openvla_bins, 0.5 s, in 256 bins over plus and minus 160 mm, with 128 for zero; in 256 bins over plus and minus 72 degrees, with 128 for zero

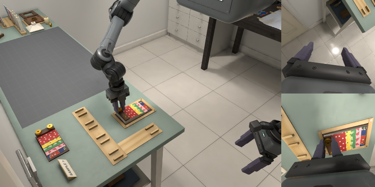R -100 70 1135, 2 77 64, 83 -38 42, 24. L 331 201 771, -46 65 60, 11 -63 77, 94. Base. Camera 830, -2 -77 -64

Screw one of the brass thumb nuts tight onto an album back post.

128 128 128 130 204 192 37 128 128 128 128 128 128 255 128 128 128
